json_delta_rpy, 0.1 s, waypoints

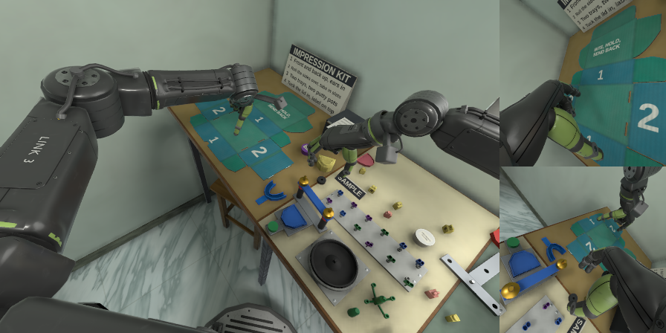R 481 -120 133, -1 -1 -100, 42 91 -1, 63, tips 15 8 124, 24 85 126, 6 86 126, -10 40 66, -22 40 58. L 659 139 105, 3 25 -97, -100 5 -2, 71, tips 15 12 123, 16 -105 124, 6 -43 74, -10 -40 66, -22 -40 59. Base. Camera 100 12 561, 63 11 -77, 17 -98 0

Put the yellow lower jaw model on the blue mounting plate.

{"right": {"position": {"x": 63.4, "y": -24.0, "z": -19.0}, "rotation": {"roll": -0.3, "pitch": 0.0, "yaw": 2.5}, "thumb": {"thumb_x": 0.1, "thumb_y": -0.7, "thumb_z": 0.1}, "index": {"index_x": 0.0, "index_y": 0.2, "index_z": 0.0}, "middle": {"middle_x": 0.0, "middle_y": 0.2, "middle_z": 0.0}, "ring": {"ring_x": -0.1, "ring_y": 0.0, "ring_z": 0.3}, "little": {"little_x": 1.0, "little_y": -1.0, "little_z": 1.0}}, "left": {"position": {"x": -0.2, "y": 0.9, "z": 0.1}, "rotation": {"roll": -0.2, "pitch": -0.3, "yaw": 0.2}, "thumb": {"thumb_x": 0.1, "thumb_y": -0.8, "thumb_z": 0.4}, "index": {"index_x": 0.1, "index_y": 0.0, "index_z": 0.1}, "middle": {"middle_x": -0.1, "middle_y": 0.3, "middle_z": 0.4}, "ring": {"ring_x": 0.0, "ring_y": 0.1, "ring_z": -0.8}, "little": {"little_x": 0.2, "little_y": 0.0, "little_z": 0.1}}, "base": {"forward": -0.2, "left": 0.2, "turn_left": 0.0}}
